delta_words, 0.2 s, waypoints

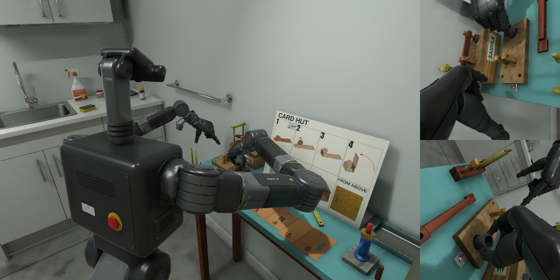R 104 576 1008, 18 93 33, -78 -7 62, 13, tips 15 28 124, 15 67 125, 7 45 63, -10 42 56, -22 42 51. L -37 523 1154, 8 94 34, -97 0 24, 72, tips 15 12 123, 15 -106 124, 6 -43 74, -10 -40 66, -21 -39 59. Base. Camera 623, -2 41 91, 100 5 0

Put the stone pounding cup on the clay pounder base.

R left 1 down 3 near 2 close 13t501509498i501491498m500500500r500500500l500500500 L right 0t500500500i500500500m500500500r500500500l501500500 B500500500
